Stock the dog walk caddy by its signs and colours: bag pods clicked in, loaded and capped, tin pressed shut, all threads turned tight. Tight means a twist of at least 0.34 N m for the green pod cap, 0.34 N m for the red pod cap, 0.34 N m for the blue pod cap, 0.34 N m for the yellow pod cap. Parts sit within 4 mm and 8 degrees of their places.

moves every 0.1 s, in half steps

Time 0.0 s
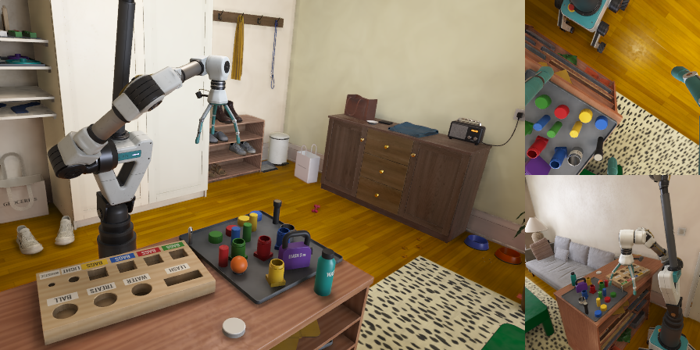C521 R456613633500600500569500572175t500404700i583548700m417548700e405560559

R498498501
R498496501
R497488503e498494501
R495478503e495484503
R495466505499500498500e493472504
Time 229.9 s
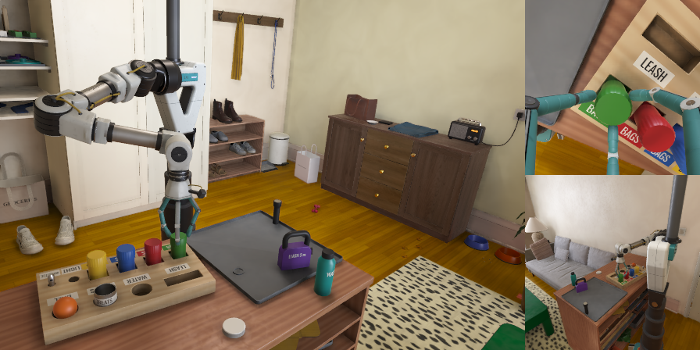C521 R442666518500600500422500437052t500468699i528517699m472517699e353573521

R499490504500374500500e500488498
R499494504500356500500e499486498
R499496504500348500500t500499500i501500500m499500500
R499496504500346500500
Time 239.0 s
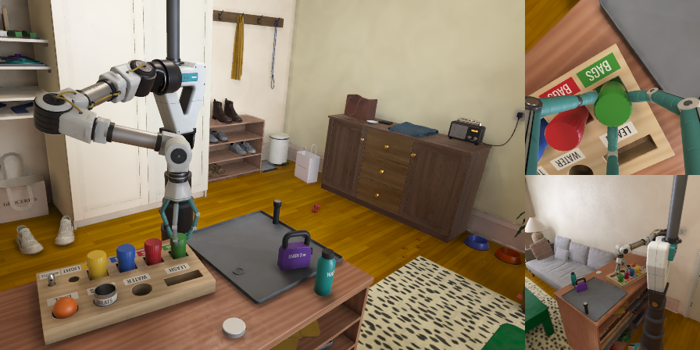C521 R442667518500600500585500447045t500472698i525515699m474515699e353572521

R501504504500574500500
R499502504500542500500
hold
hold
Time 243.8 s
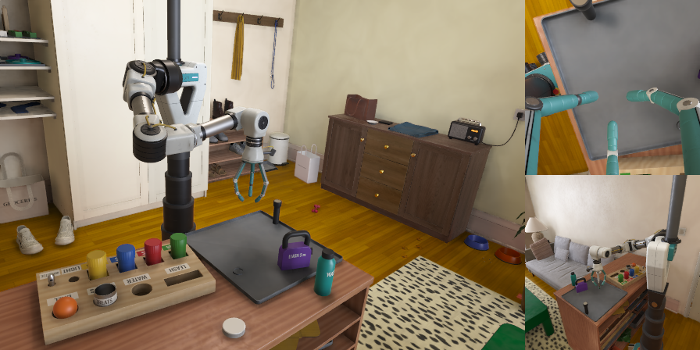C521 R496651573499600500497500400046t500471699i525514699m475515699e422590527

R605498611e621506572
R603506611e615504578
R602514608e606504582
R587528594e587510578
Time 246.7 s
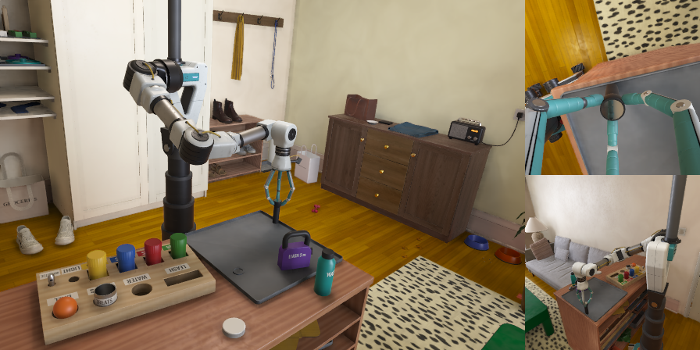C521 R525666603500600500497500400028t500480698i518510699m482511699e449598550

R486440491i483490494
R466424471e478468456
R440420451e455466436
R418426431e432468422
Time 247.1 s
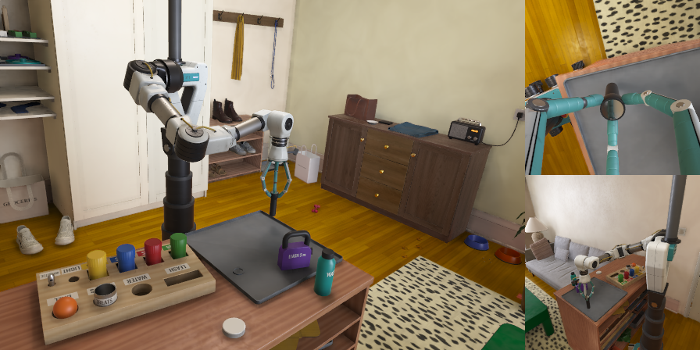C521 R519655597500600500497500400028t500480698i518510699m482511699e447594544

R402440419e411476417
R395454414e396476416
R392464411e387480422
R390470410e379480428
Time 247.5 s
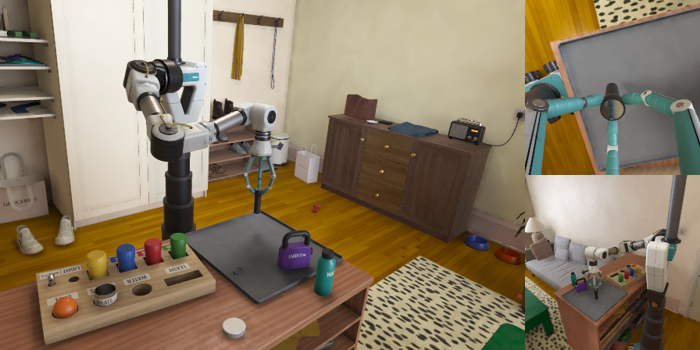C521 R502648583501600500497500400028t500480698i518510699m482511699e431590531

R390474408e371480435
R390476408e366476440
R390478408e360470447
R388478410
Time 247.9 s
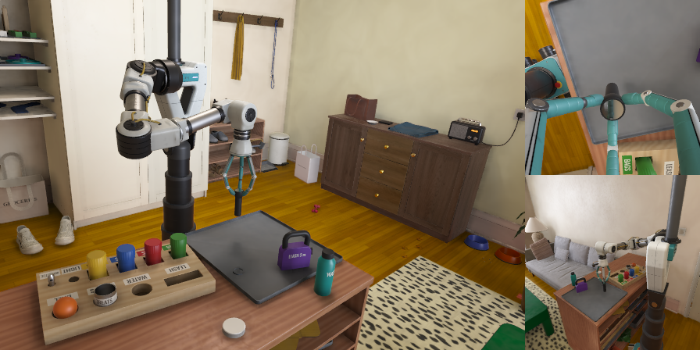C521 R484644567501600500497500400028t500480698i518510699m482511699e409587521

R388478410
R388476410
R390476408
R390476410
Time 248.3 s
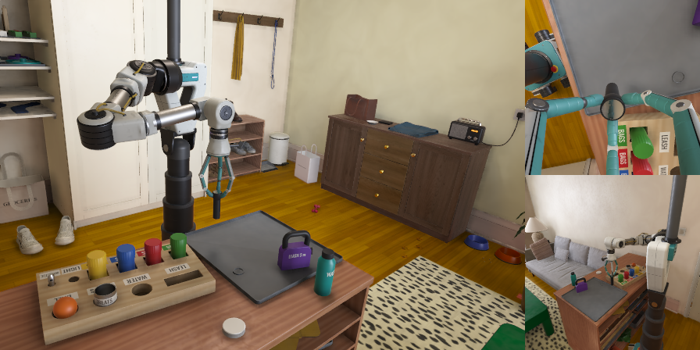C521 R468641554501600500497500400028t500480698i518510699m482511699e385580516

R390478410
R390476410
R390476408500500502500
R390476408
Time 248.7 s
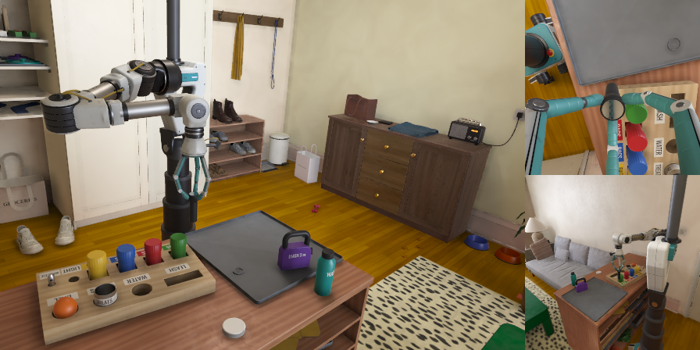C521 R448638537500600500497500400028t500480698i518510699m482511699e361571518

R390476408
R390476408
R390476408
R388476408
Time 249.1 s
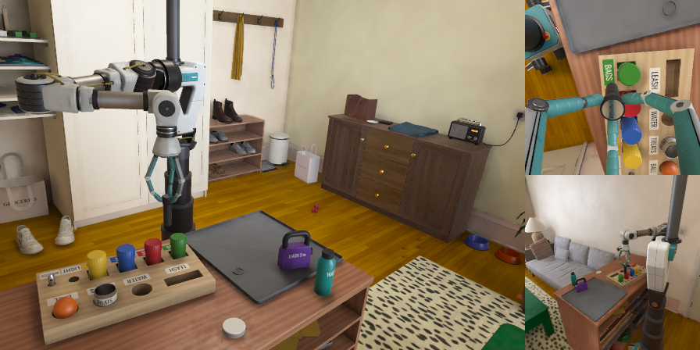C521 R430634522500600501497501400028t500480698i518510699m482511699e341560525

R388476410
R390474410
R390474408e425452558
R390476408e438456555
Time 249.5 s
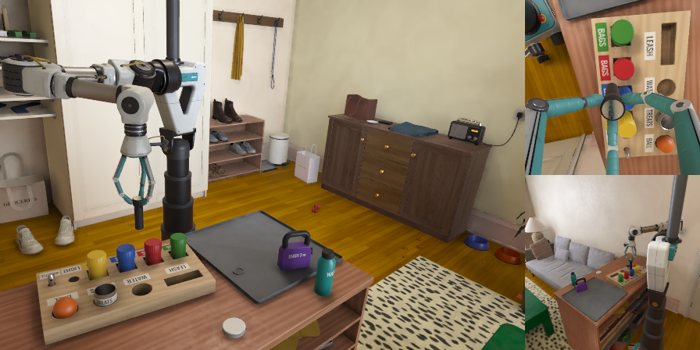C521 R412631506500600500497500400028t500480698i518510699m482511699e326549534

R390476408i482490493m517492494e447468549
R388482410
R388490408
R390510410
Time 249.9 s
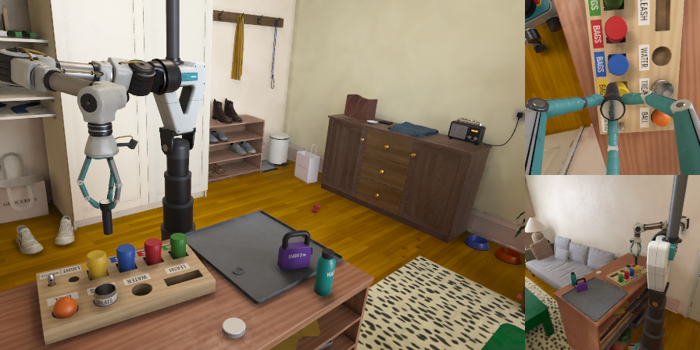C521 R396629493500600501497501400028t500480698i518510699m482511699e318544542

R395532414
R409562425
R426590439
R446606459
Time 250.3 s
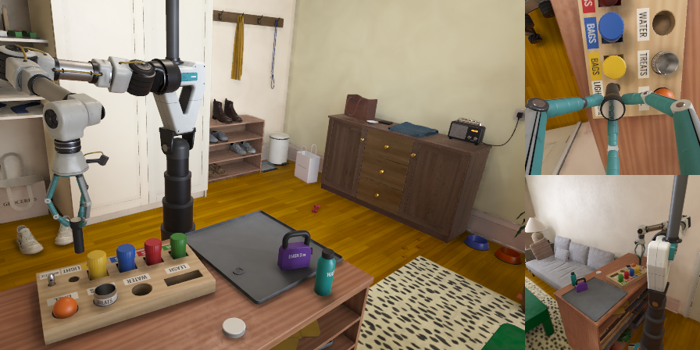C521 R379640479500600501497501400028t500480698i518510699m482511699e317543544

R467608476
R482590490
R492566498
R498540501
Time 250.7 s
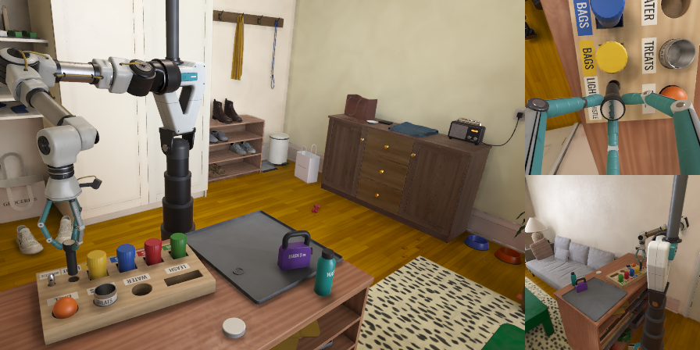C521 R376653476500600501497501400028t500480698i518510699m482511699e319545541

hold
hold
hold
hold
Rt500511497i481491493m517490494
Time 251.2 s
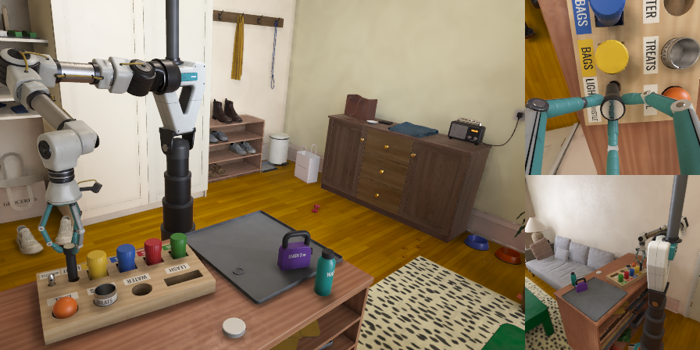C521 R376656476500600500497500400028t500480698i518510699m482511699e320545540

hold
hold
R501496504
hold
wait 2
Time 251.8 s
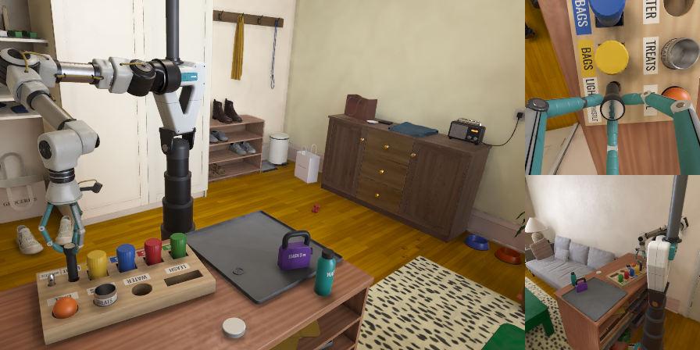C521 R376656477500600500497500400028t500480698i517511699m482510699e320545540

R501498502
R504500501
R504504499498500500500
R502508500
R501510502
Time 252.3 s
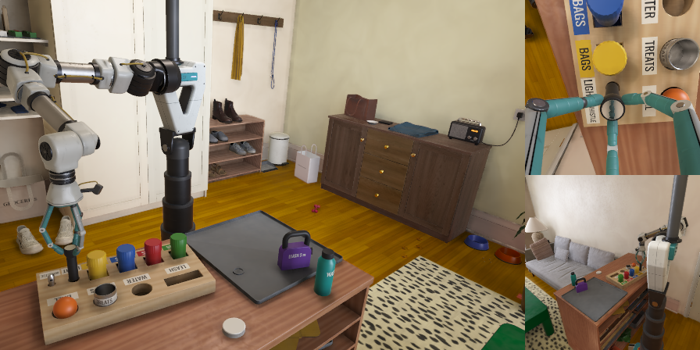C521 R376657476500600500497500400028t500480698i517511699m482510699e320546540

R500510502i482490493m518492494
R499510504
R499510504
R499510504
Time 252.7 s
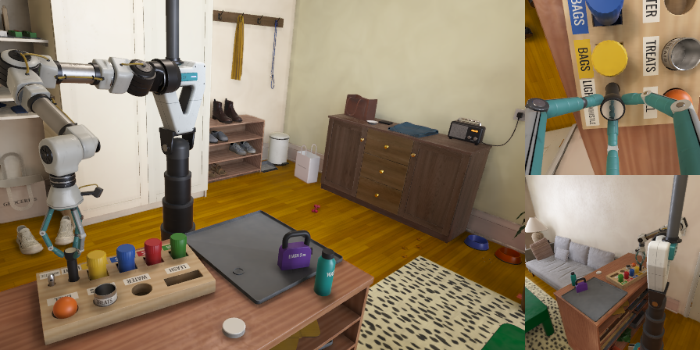C521 R376659476500600500497500400028t500480698i518510699m482511699e321546539

R500510502
R500510502
R501510502
R501510504
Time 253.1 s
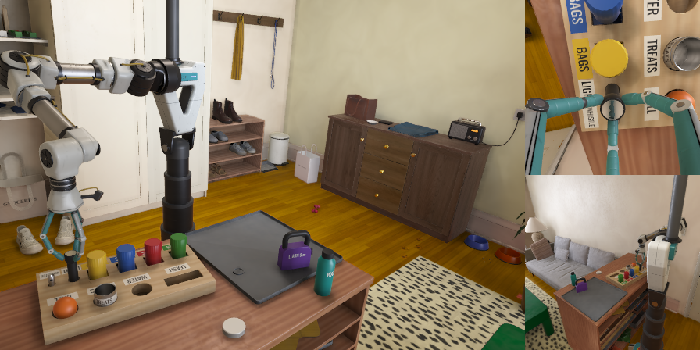C521 R376662476500600500497500400028t500480698i518510699m482511699e321547538

R501510504
R499510504
R500510502
R500510502
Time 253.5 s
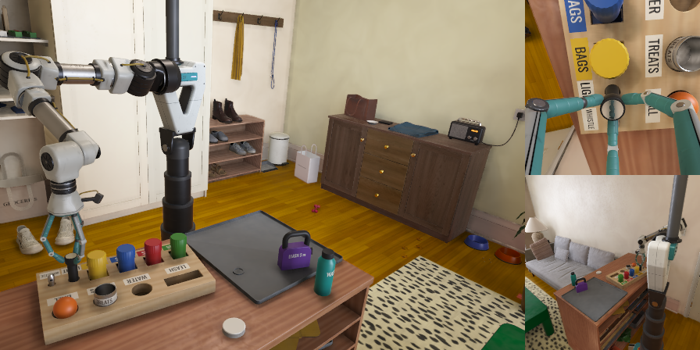C521 R376664476500600499497499400028t500480698i518510699m482511699e322547538

R501510504
R501506504
R499502504
hold
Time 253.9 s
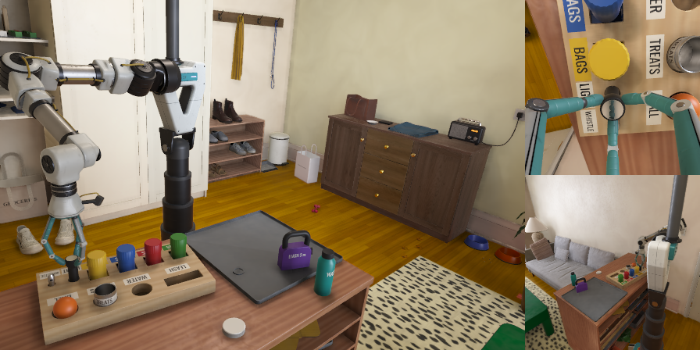C521 R376666476500600499497499400028t500480698i518510699m482511699e323548537

hold
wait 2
Rt500508498i486493495m513493496
Rt500503500i495498499m504498499
R501492504t500499500i501500500m499500500
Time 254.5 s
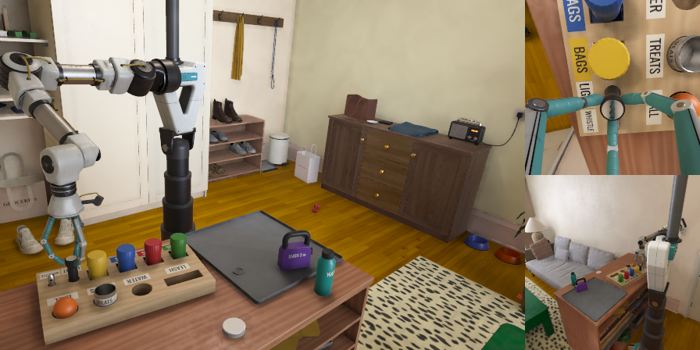C521 R376665476500600499497499400030t500479699i518511699m481511699e323548537

R501490504t500499500i501501500m499501500
R501482502t500498500i501501500m499501500
R500472502t500498500i502501500m499501500
R500454502t500498500m498501500
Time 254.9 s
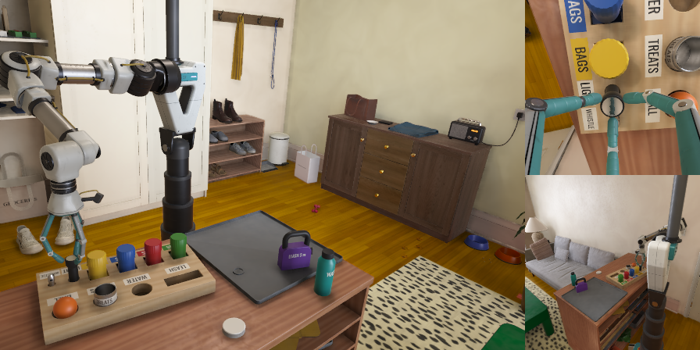C521 R376663476500600499497499400035t500476699i521512699m479512699e322547538

R499440504i502501500e487494513
R501440504t500498500i502501500m498501500
R501452504
R501470504
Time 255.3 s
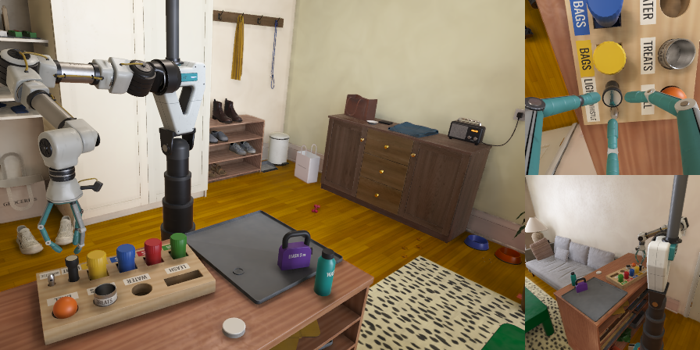C521 R377654476500600499497499400039t500474699i523513700m477513699e320545540

Rt500499500
R500492502
hold
hold
hold
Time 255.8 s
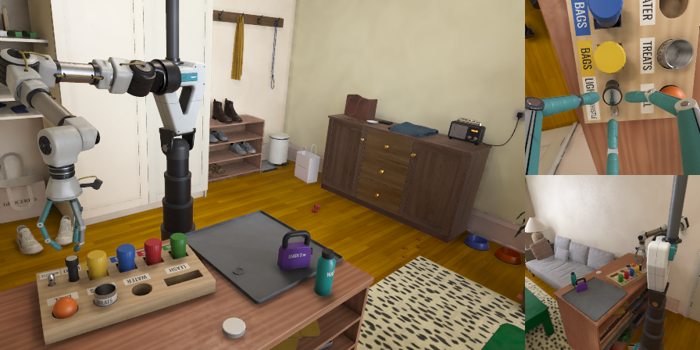C521 R376653476500600499497499400040t500473699i523513700m477513699e319545541

B499499503
B498498510
B495495521
B493492533
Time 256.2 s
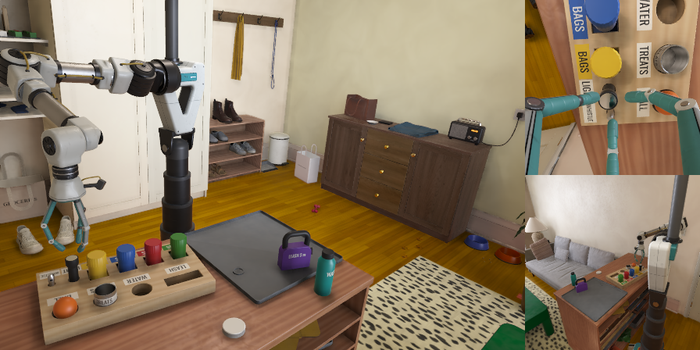C521 R381653475500600499500499400040t500473699i523513700m477513699e322545538

B490489545
B488487554
B486485562
B486483569
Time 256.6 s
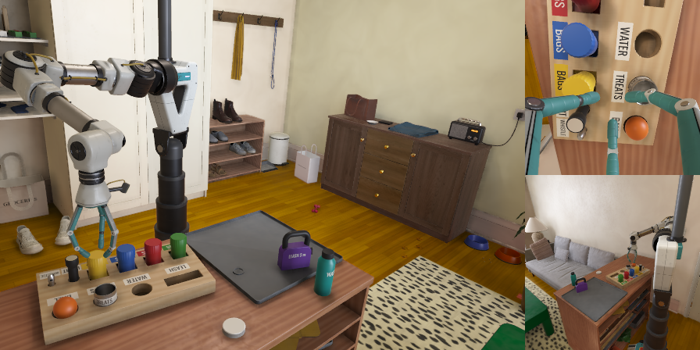C521 R401653470500600499516500401040t500473699i523513700m477513699e333545523

B485482574
B484481578
B483481579
B483481579
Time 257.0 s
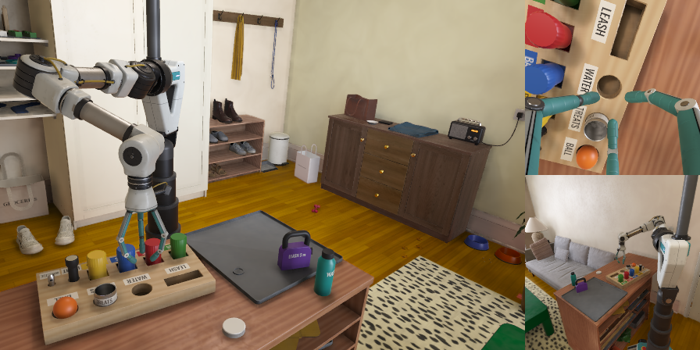C521 R432654470500600500538500407040t500473699i523513700m477514699e354545506

B484481577
B485482574
B486484568
B487486561
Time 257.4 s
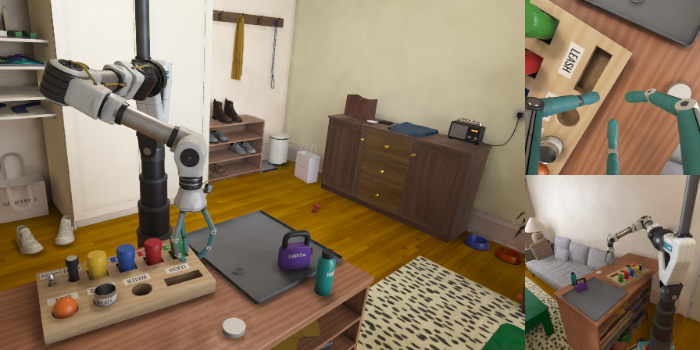C521 R462654476500600500557500418040t500473699i523513700m477514699e378545494

B488487552
B490490543
B493492532
B496495521
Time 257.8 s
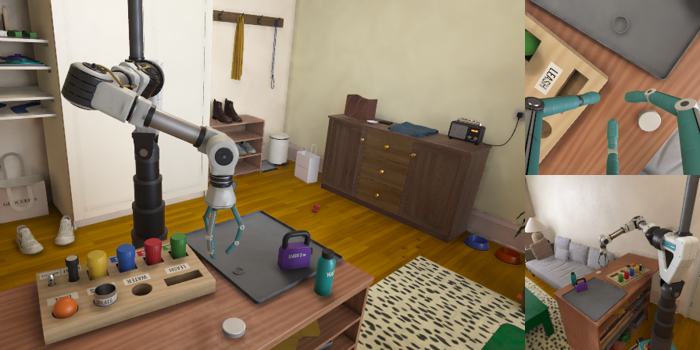C521 R479654483500600499567500426040t500473699i523513700m477513699e393545490

hold
hold
hold
hold
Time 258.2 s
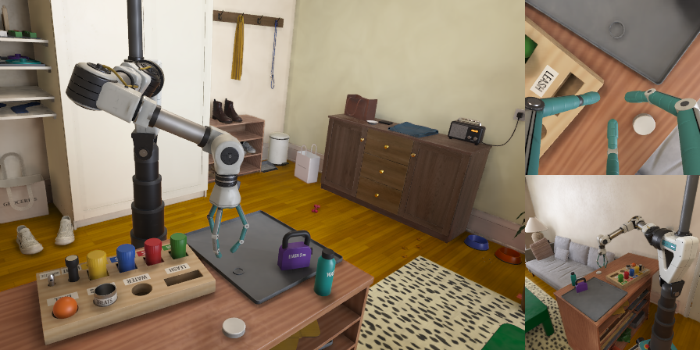C521 R481653484500600499569499427040t500473699i523513700m477513699e395545490

hold
hold
R499502494t500494500i505503500m495503500
R504506484t500489500i510506500m490505500
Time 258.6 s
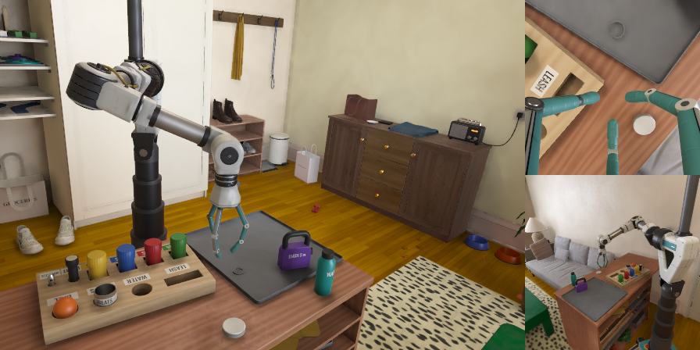C521 R481653484500600499569499427043t500471699i524514700m476514699e395545490

R510518467t500485500i514508500m486507500
R516528450
R525540430i505503500m495503500
R531550413
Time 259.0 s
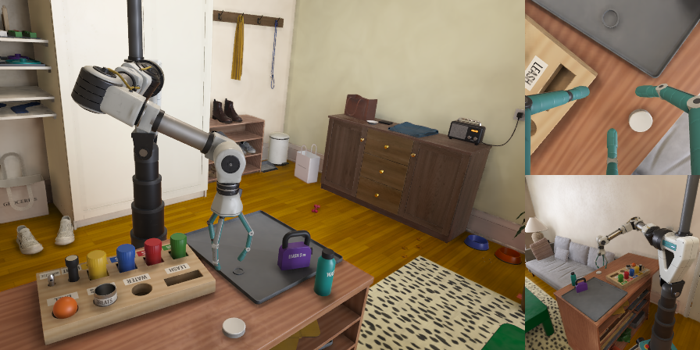C521 R483658476500600500569500427073t500457699i537522700m463521699e399548489

R534558401
R534562397
R534568401
R530572408
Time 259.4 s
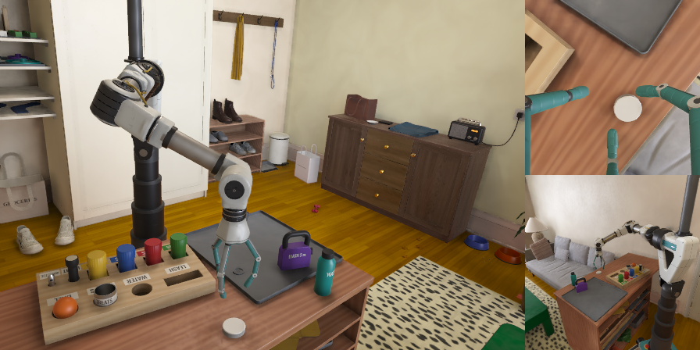C521 R489667462500600500569500427074t500457699i538522700m463521699e410556490

R524572425498500500500
R517568446
R509554469
R501538488498500500500
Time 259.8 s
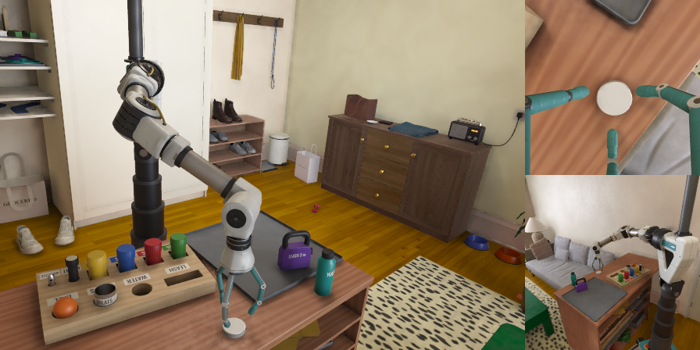C521 R493679450500600501569500427074t500457699i538522700m463521699e421565494

R499520498
hold
hold
hold
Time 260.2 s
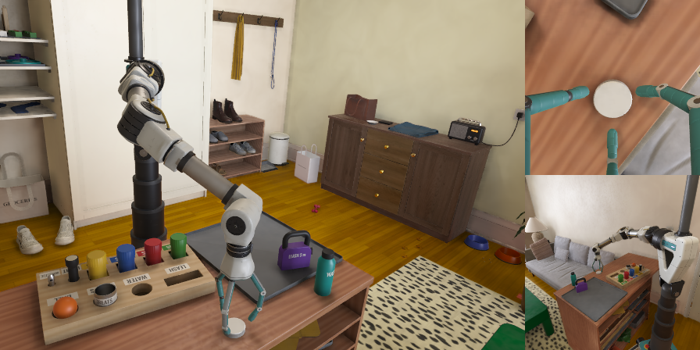C521 R493683448500600500569500427074t500456699i538522700m463521699e423567494

hold
R497500505
R495506505
R495518505
R495524505
